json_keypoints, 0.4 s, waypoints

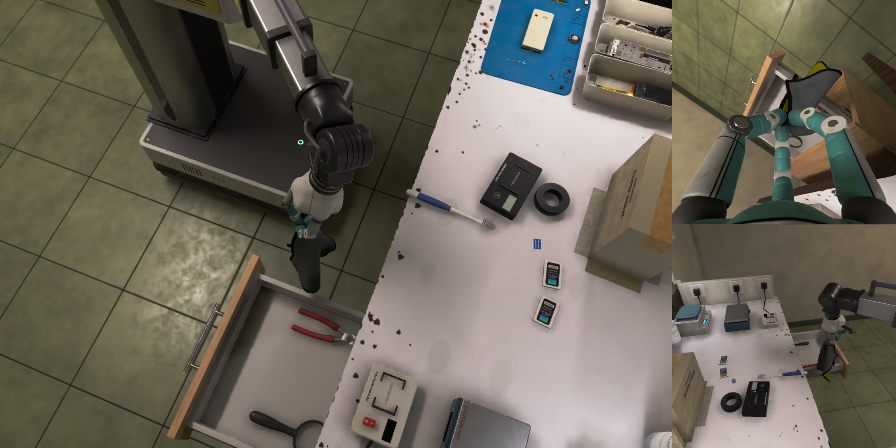R 430 -494 291, -26 -22 -94, 96 -2 -26, 3, tips 0 -5 145, 7 10 145, -11 4 145. Camera 637 -836 1242, -14 35 -93, 93 36 0
{"arm": {"points": [460.6, -467.2, 403.7, 418.5, -493.8, 293.9, 440.6, -494.2, 287.9], "thumb": [0.0, -5.1, 145.4], "index": [6.8, 10.1, 144.9], "middle": [-10.7, 3.5, 144.9]}}

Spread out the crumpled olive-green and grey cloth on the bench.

{"arm": {"points": [460.6, -467.2, 403.6, 406.6, -493.6, 297.1, 452.5, -494.3, 284.6], "thumb": [0.0, 19.2, 127.4], "index": [-19.9, -11.1, 120.1], "middle": [21.3, -11.7, 119.2]}}
